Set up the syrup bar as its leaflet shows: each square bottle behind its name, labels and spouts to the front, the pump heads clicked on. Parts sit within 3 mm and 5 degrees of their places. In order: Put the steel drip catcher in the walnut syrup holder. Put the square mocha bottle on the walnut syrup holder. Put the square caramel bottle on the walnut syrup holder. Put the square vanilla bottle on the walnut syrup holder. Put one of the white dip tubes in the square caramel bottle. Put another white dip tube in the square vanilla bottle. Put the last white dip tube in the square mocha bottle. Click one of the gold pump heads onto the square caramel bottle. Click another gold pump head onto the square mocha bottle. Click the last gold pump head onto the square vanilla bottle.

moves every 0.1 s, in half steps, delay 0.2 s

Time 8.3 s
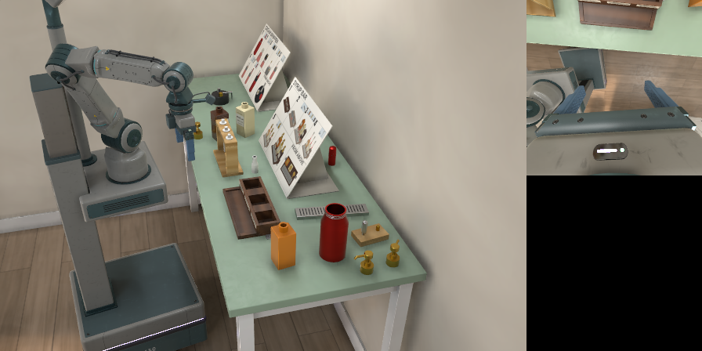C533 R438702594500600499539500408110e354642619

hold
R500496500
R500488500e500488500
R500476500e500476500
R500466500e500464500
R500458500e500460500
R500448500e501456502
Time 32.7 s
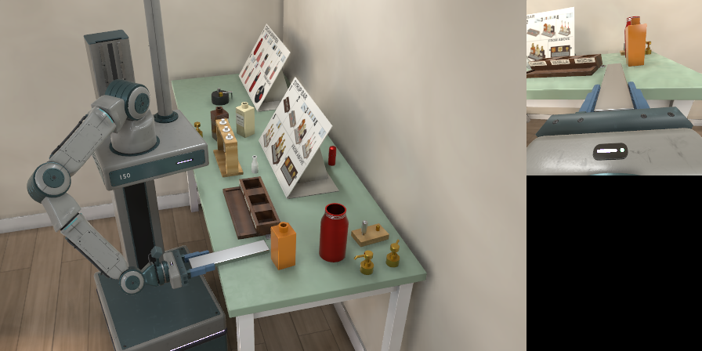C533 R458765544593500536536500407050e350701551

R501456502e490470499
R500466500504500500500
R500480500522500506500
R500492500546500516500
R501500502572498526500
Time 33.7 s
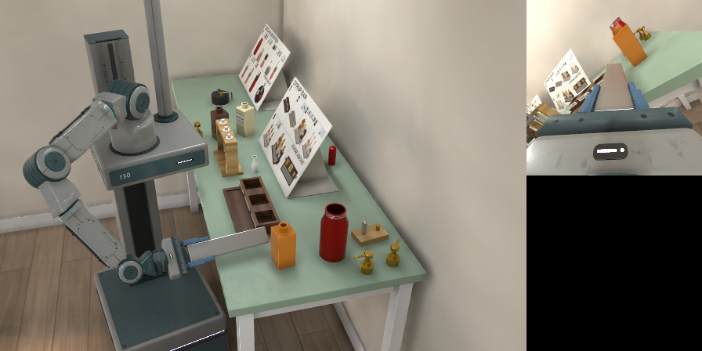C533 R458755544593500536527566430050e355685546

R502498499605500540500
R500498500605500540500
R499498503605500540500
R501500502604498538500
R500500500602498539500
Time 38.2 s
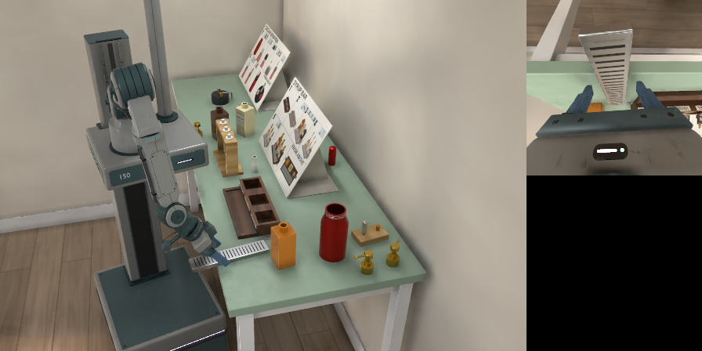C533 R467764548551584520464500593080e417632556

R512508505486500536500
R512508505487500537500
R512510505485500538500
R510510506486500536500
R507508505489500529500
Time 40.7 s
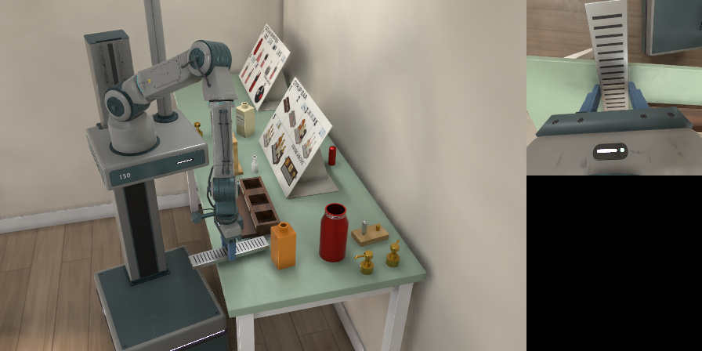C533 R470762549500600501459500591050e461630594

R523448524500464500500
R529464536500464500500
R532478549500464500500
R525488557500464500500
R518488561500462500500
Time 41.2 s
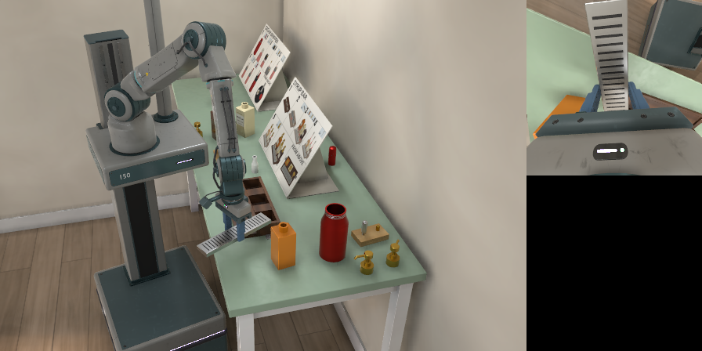C533 R476750555500600500433500574050e458620601

R510488563500462500500
R504488564500464500500
R502490565502464499500
R498490563502464499500
R494490563500464500500
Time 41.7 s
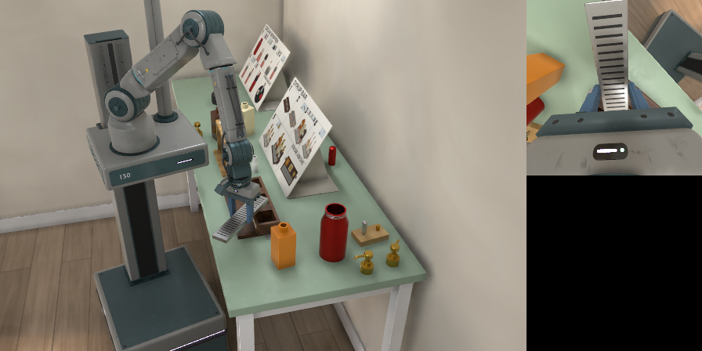C533 R479747571500600500412500547050e456614610

R490490565500464500500
R486492565500464500500
R482494563500464500500
R480496559500464500500
R478504558501464502500
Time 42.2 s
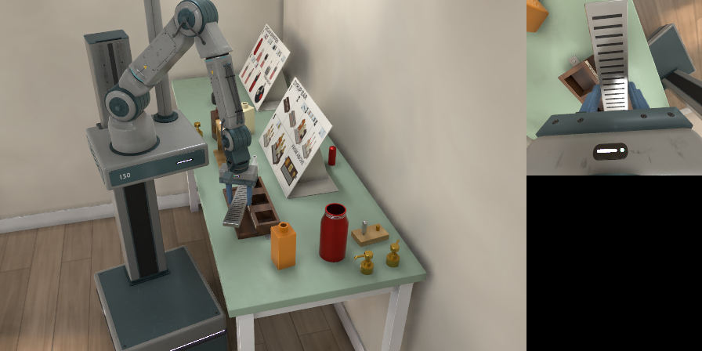C533 R477745588500600500401500515050e452608616

R480522550501462502500
R485540538500464500500
R490548524500472500500
R495546512500482500500
R497532504500490500500
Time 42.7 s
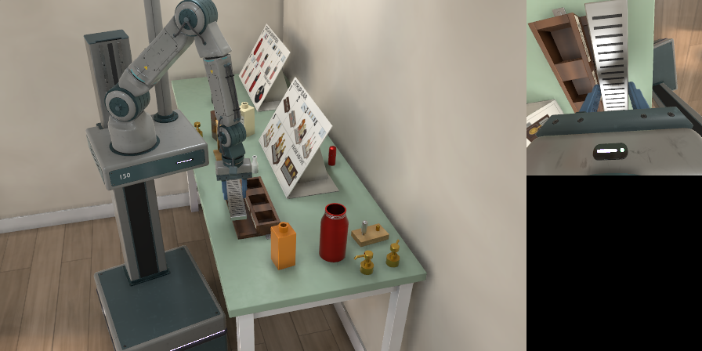C533 R473751601500600500402500482050e452607618

R500516500
hold
hold
hold
R500514500
R498528501500498500500
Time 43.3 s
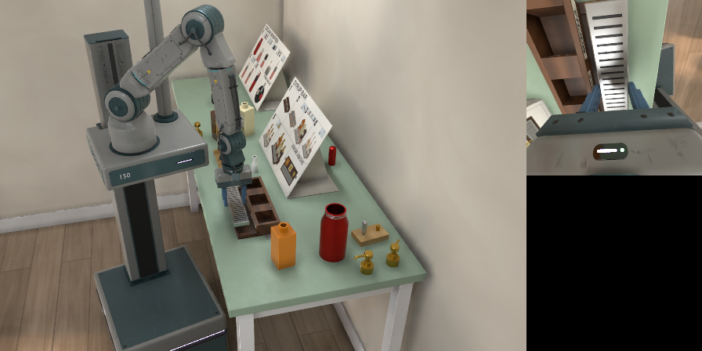C533 R473757602500600500403500476050e456613614

R498532501
R500524500
R500512500
R500504500499500498510
R500500500500500500504
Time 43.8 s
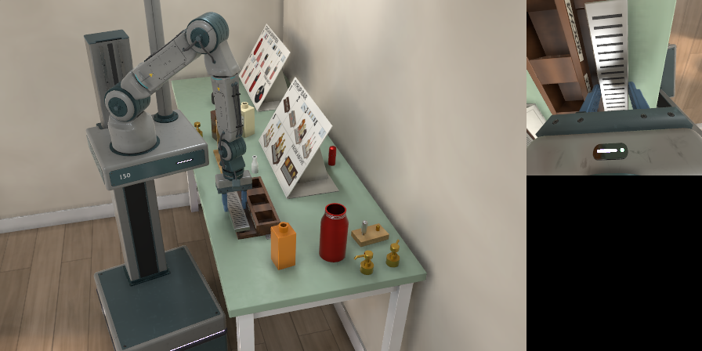C533 R472763602500600500403500475050e460617611

hold
hold
R500496500
R500484500
R495470498
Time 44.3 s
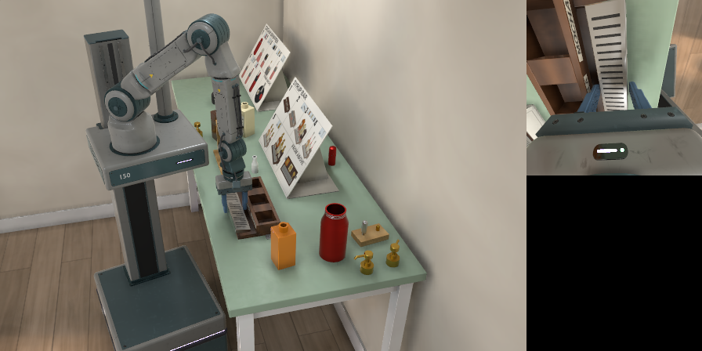C533 R473764602500600500403500475054e460618610

R478470494
R457482489500500500460
R448496485
R449508487
R470522492
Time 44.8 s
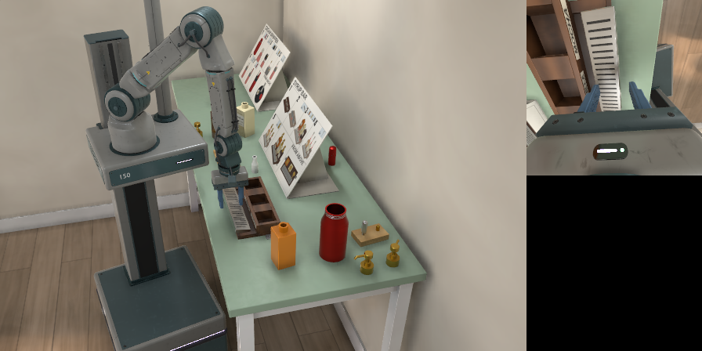C533 R468758601500600500403500475052e455613610

R493532499
R513524502
R520510507
R522500506
R521500504
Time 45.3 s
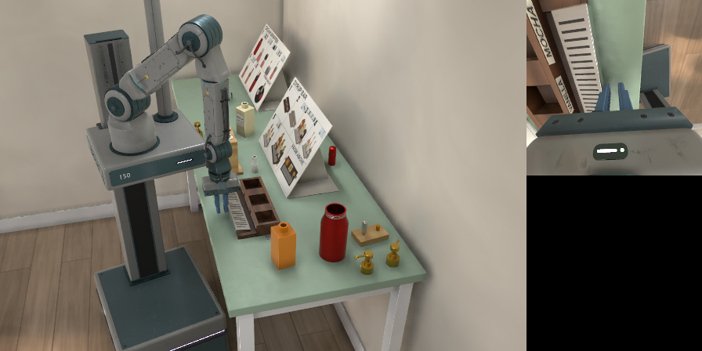C533 R463763600500600500403500475014e456617603

R514500504
hold
R497498499
R494498497
hold
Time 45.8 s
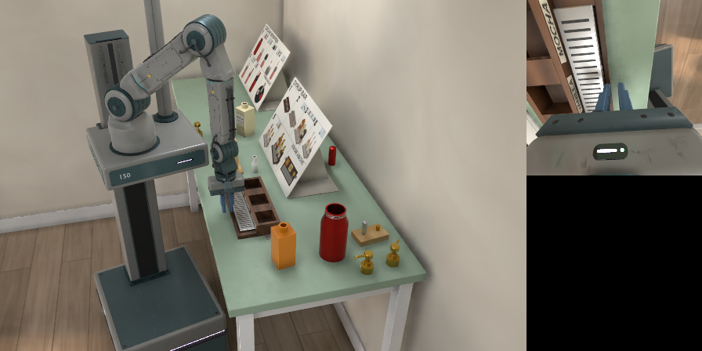C533 R467763601500600500403500475014e458617606

hold
hold
R498480501
R498464501
R498470501
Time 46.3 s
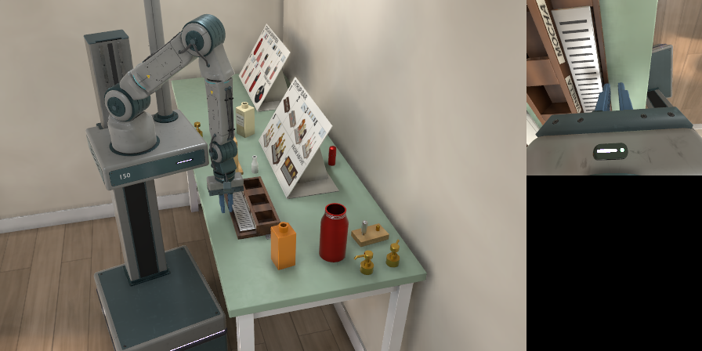C533 R466763601500600500403500475014e457617605

hold
hold
Re494500490
hold
hold
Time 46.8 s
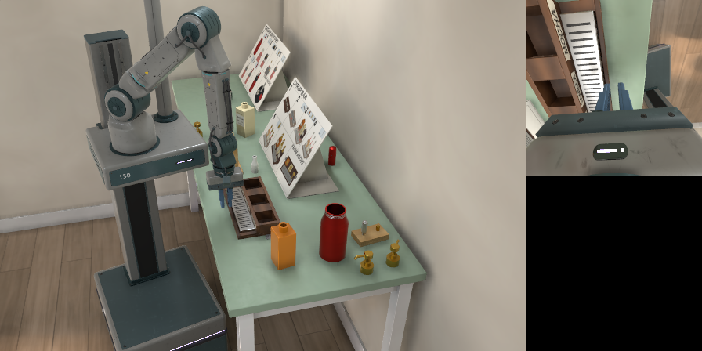C533 R466758601500600500403500475014e454612608

hold
R499484503500498500540e484486495
R500444509500496500540e451454507
R502412520499496498540e426430528
R503402537500496500539e420426545
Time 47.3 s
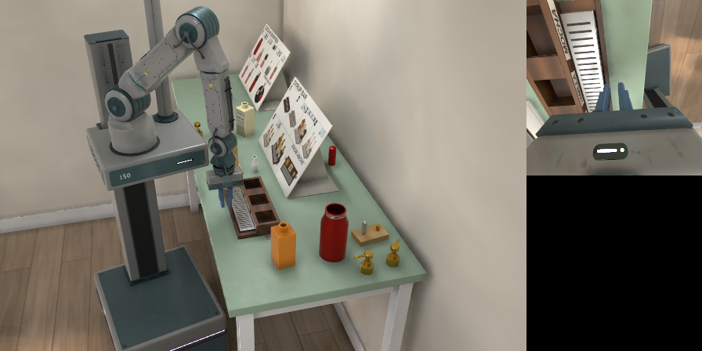C533 R466757601500600500403500474014e452611607

R506414556500494500500
R511434577500494500500
R511454593501494502500
R512470603501494502500
R508482605502494499500
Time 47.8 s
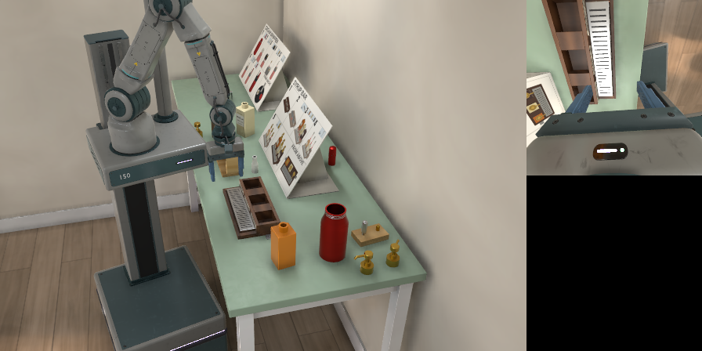C533 R467735612501600499405500470082e434595619

R505486607502494499500
R501486607500494500500
R499486608501494502500
R496486608503494501500
R493486607502494499500
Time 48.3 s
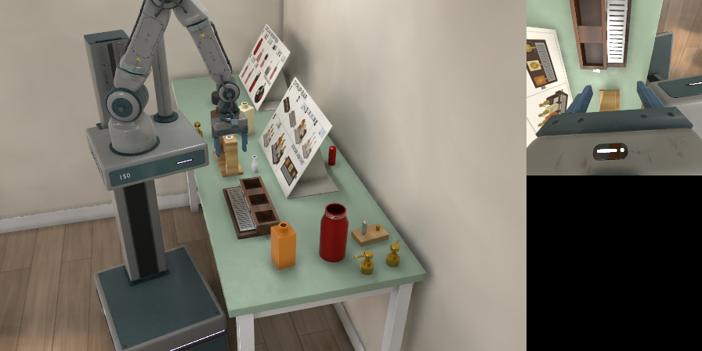C533 R469729640500600499406500465082e431592635

R491486606500494500500
R489486607500494500500
R488486605
R486486606502494499500
R483486606503494501500
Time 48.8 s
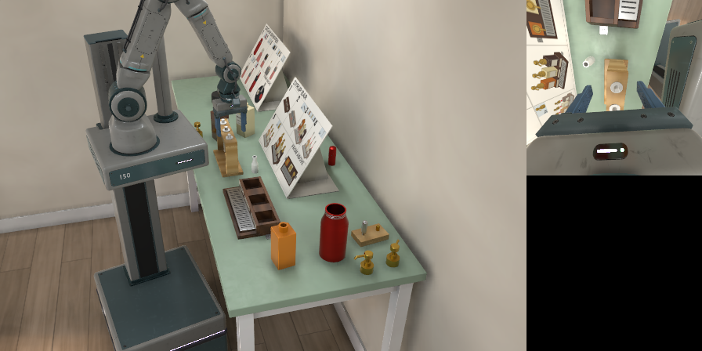C533 R468726669500600499408500460082e428591647

R481484605501494502500
R478484604500494500500
R473486604500494500500
R471486603500494500500
R465486602500494500500
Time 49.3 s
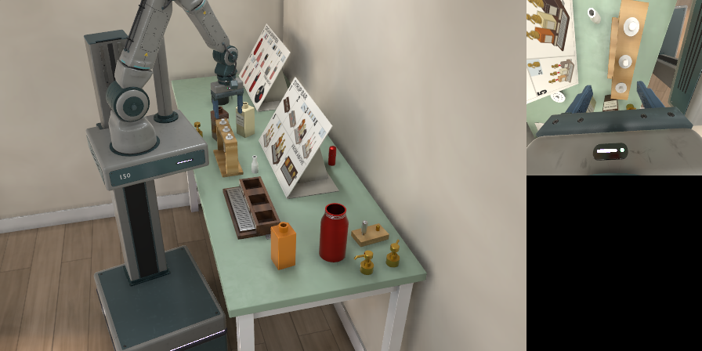C533 R464722696500600500410500455082e426593659

R462492599502494499500
R460508596502494499500e514524542
R465528581e531532542
R479548553501496502500e532536541
R490552526e527532533
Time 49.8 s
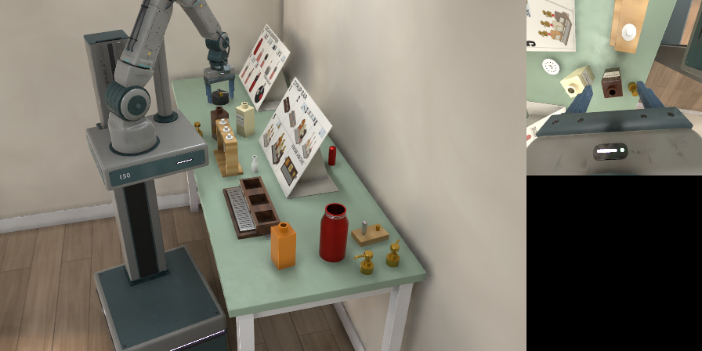C533 R454720723501600500413500451082e425597671

R495534507e519520517
R500514500e509506504
hold
hold
hold
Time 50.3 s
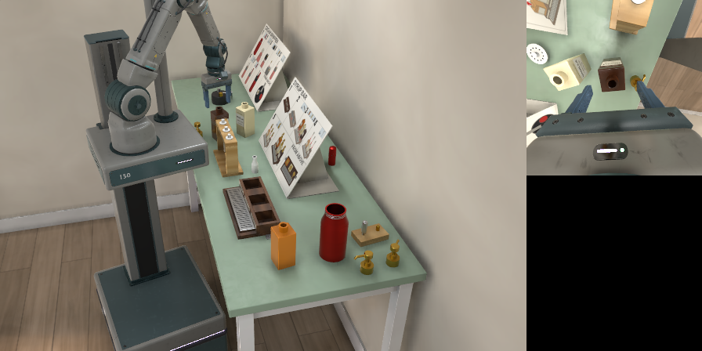C533 R452729731500600500414500449082e431604678

R502510499
R504526500
R505546502500498500500
R505558502
R503556498e525534525
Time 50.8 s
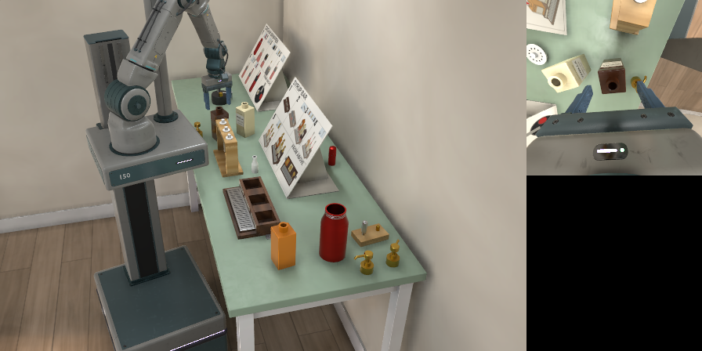C533 R452732731500600500414500449082e433605679

R502546499e521528518
R500528500
R497514499
hold
hold
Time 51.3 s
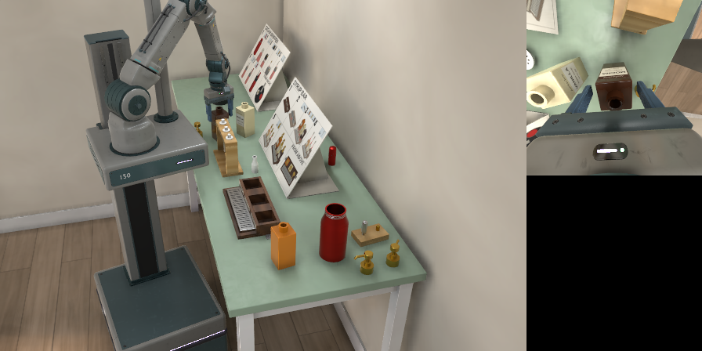C533 R453745731500600500414500448082e438612685

hold
R500500500500500500460
R500500500500500500460
R500500500500500500460
R500500500500500500490
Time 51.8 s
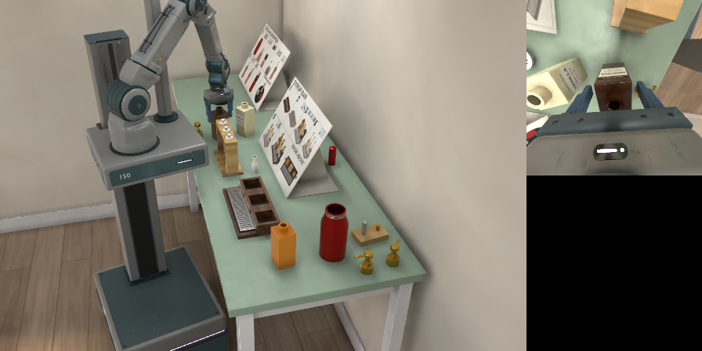C533 R453745731500600500414500448068e438613685

R500496500500500500490
R500478500500502500490
R500454500500506500500
R501422497500516500500
R503398494500524500500
R509388491500530500500
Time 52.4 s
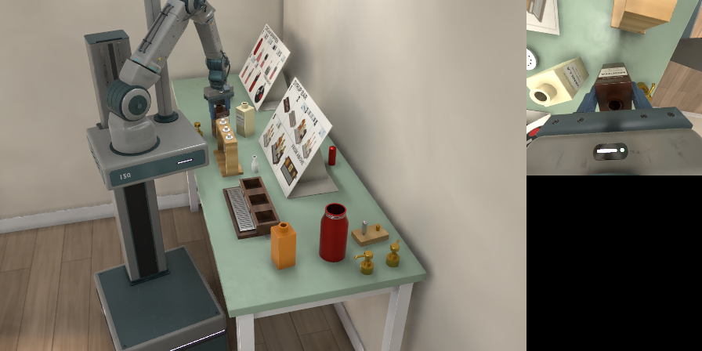C533 R453741731500600500413500450056e436610683

R513388486500530500500
R521394479500530500500
R530400467500530500500
R544416452500530500500
R557436438500532500500
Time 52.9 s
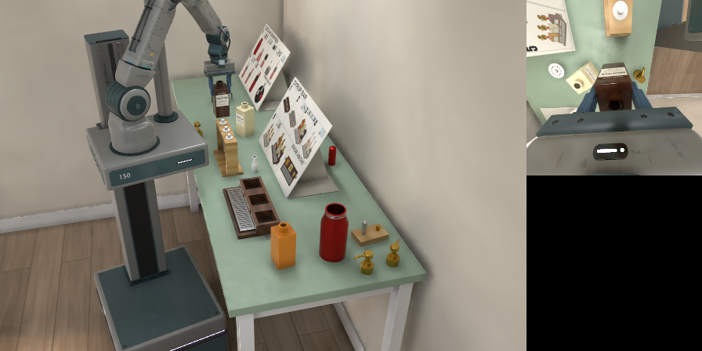C533 R456714728500600500404500473056e426597669

R569468427500532500500
R572494421500530500500
R569508415499530498500
R563512412499530498500
R558514408500530500500
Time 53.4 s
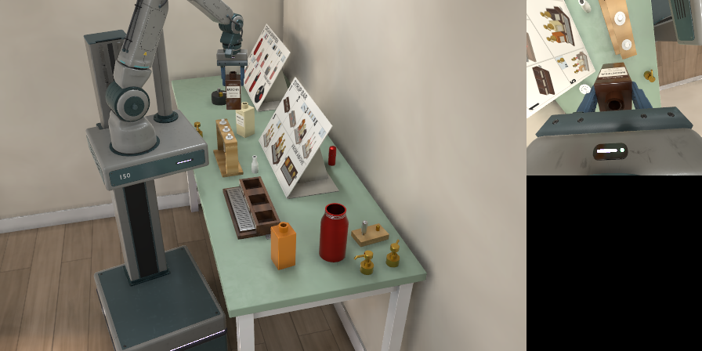C533 R471701711499600500400499501056e423591658

R554514403500530500500
R550514401500530500500
R546514401499530498500
R542514399499530498500
R539514398500530500500
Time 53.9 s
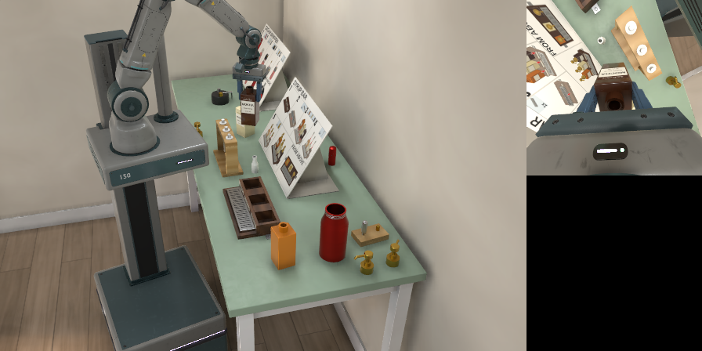C533 R486705686500600500404499529056e427592651

R536514397500532500500
R534514396500532500500
R529514397500530500500
R528514395500530500500
R525514392499530498500
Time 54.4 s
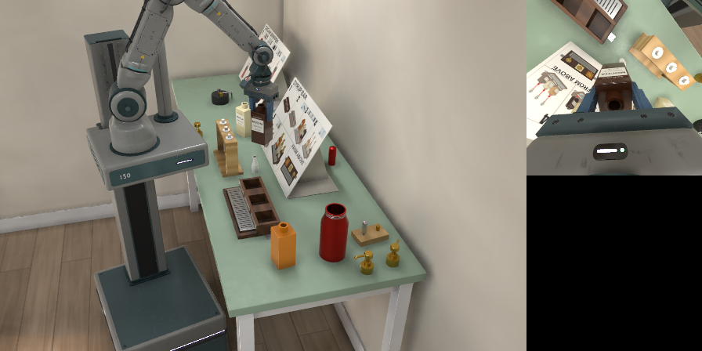C533 R496710659500600500416500555056e432593644

R520514393497530499500
R514514394498530501500
R511514393500530500500
R506514389500530500500
R500514390500530500500
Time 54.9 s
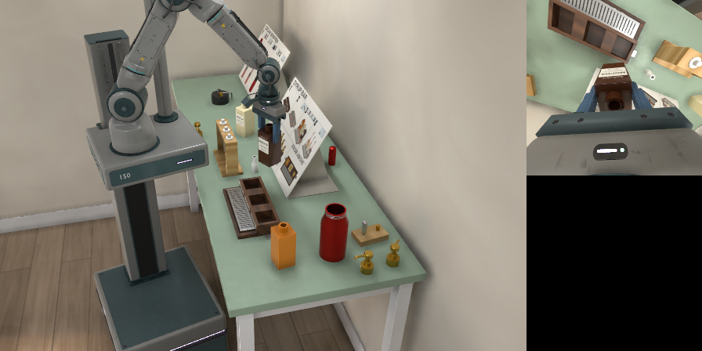C533 R502714631500600500435500576056e438595636

R492514392499530498500
R488514392499530498500
R483520392500530500500
R483528400500530500500
R488540424498524501500
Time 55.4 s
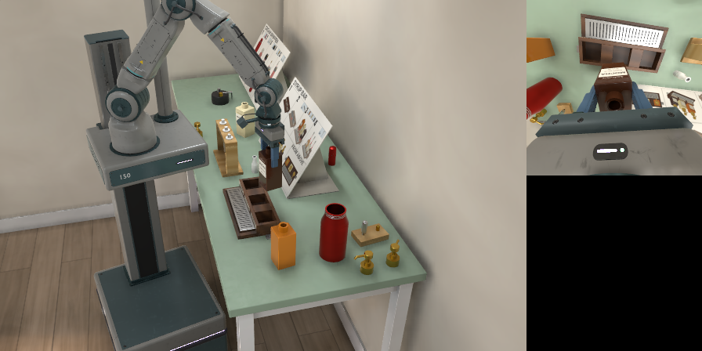C533 R501719602500600500458500591056e442599625

R493544451498516501500
R497532479500508500500
R498514492
R498502501
hold
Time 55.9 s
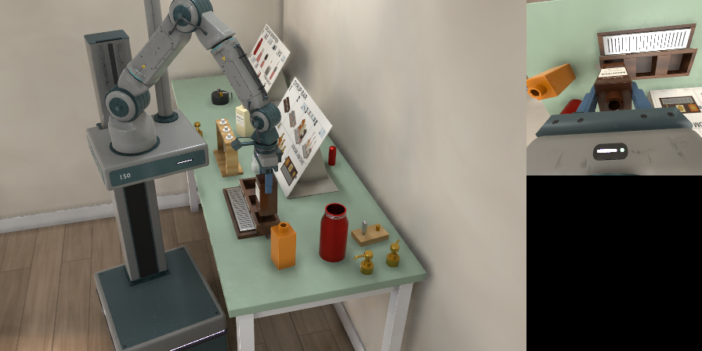C533 R498729585499600500476500597056e448605616

hold
hold
hold
hold
R495506498
R492516498500502500500e503506489
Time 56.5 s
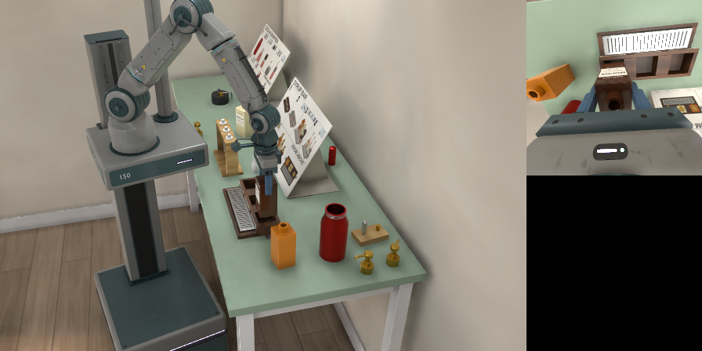C533 R498730585500600500476500597056e449605616

R493518499e505508488
R497512499
R500512500
R500514500
R500522500
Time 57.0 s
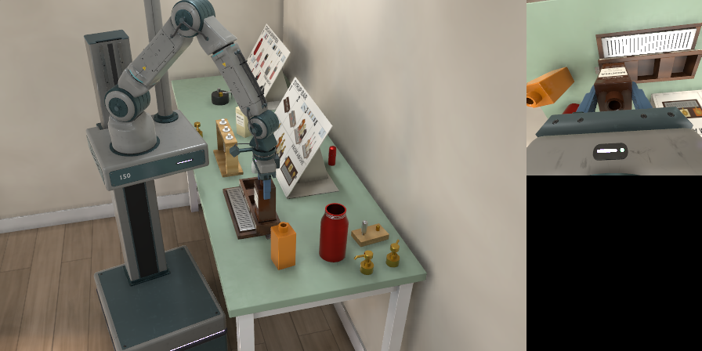C533 R497734584500600500476500597056e450607614

R498528501
R498530501
R500524500
R500516500
R500508500
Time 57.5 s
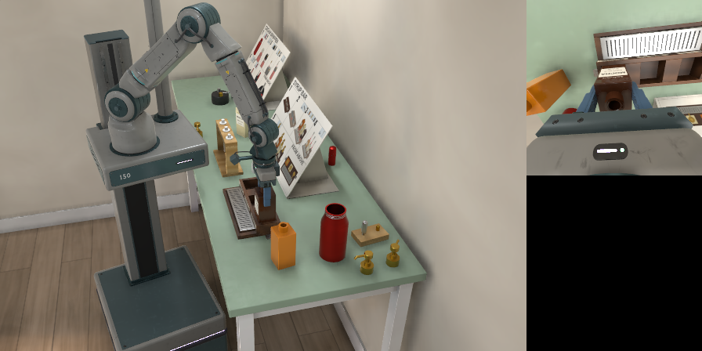C533 R497741585500600500476500597056e453610613

R500504500
hold
hold
R500502500500500500516
hold
hold
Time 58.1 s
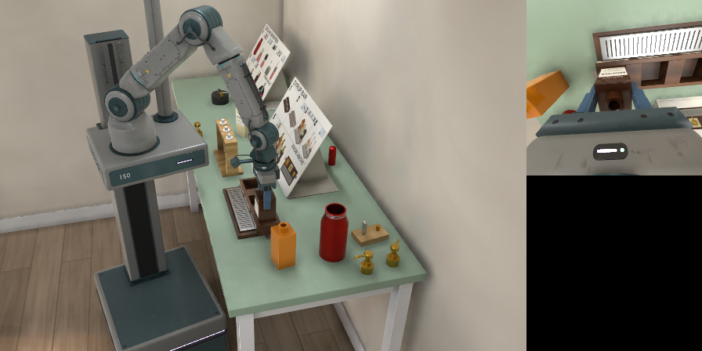C533 R497743584500600500476500597056e455612612

hold
R497490499
R497474499
R500450500
R502426499500498500500
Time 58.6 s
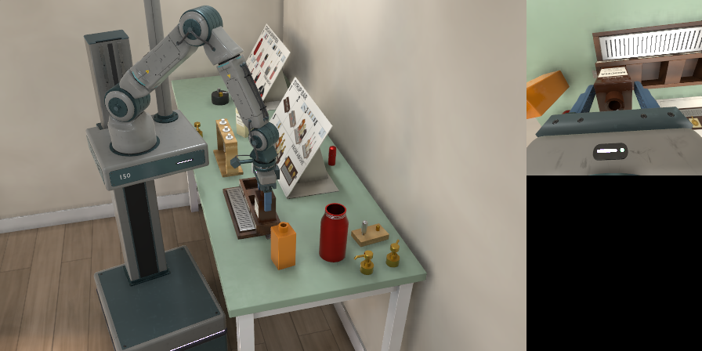C533 R497743584500600500476500597072e455612612

R507420480500496500510
R517434449500494500500
R526456424500492500500
R534476412500490500500
R534488410500490500500
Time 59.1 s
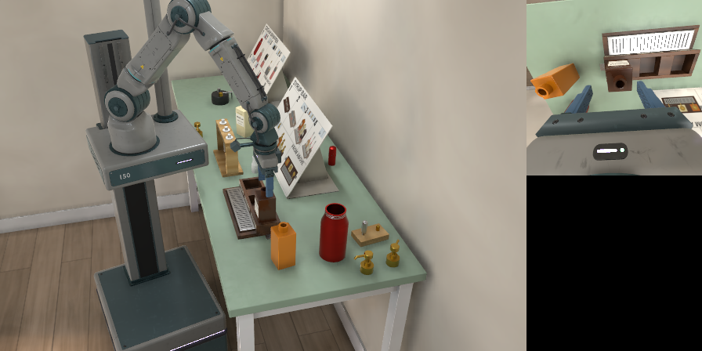C533 R499726580500600500474500597082e447605614

R533494408500490500500
R535500407500490500500
R535508407500490500500
R529520420499492498500
R519534444499494498500
